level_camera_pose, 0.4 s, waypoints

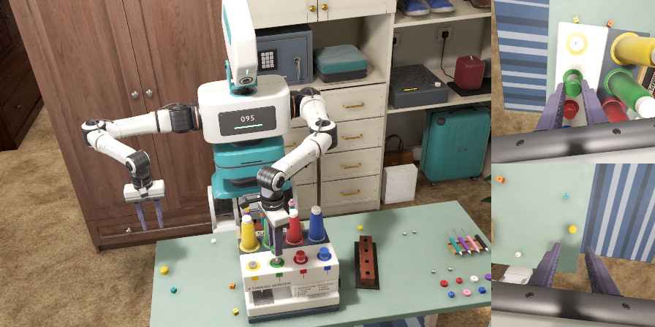R -414 1039 1283, 0 100 0, -99 -1 -11, 45. L 3 1007 1092, 0 100 0, -35 0 94, 28. Base. Camera 1270, -5 54 84, 100 9 0
R396760571500600500401499489045 L501752523500600500465500594028 B500500500

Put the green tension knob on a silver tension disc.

R396760571500600499401500489045 L501755523500600500465500594019
